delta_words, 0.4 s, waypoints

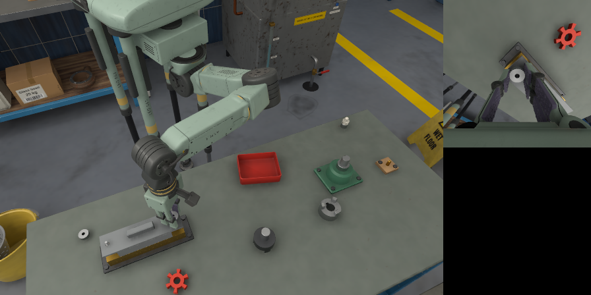R -145 711 369, 0 100 0, -38 0 -93, 26. Base. Camera 1670, -2 77 64, 100 2 0

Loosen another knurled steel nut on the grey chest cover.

R right 1 up 1 near 1 ccw 50 close 4 B500499500
